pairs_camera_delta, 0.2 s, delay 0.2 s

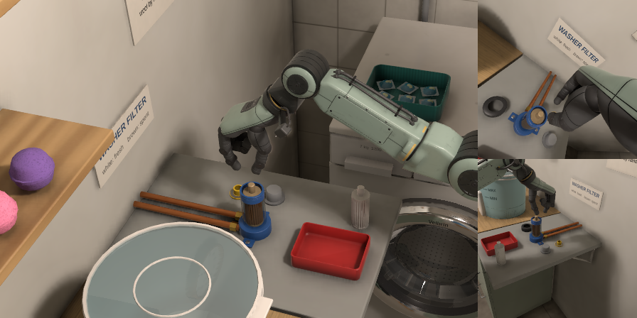R 14 11 1586, 8 75 65, -93 -19 32, 10, tips 19 35 148, 21 77 150, 8 53 89, -13 48 80. Base. Camera 1198, -8 -76 -65

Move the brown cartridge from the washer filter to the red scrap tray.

position x=+10 y=+35 z=+1 rotation rx=-0.4 ry=+0.1 rz=-0.3 grip=+1 thumb thumb_x=+0 thumb_y=+0 thumb_z=+0 index index_x=+0 index_y=+0 index_z=-1 middle middle_x=+0 middle_y=-1 middle_z=+0 ring ring_x=+0 ring_y=+1 ring_z=-1 | base forward=+0 left=+0 turn_left=+0.0
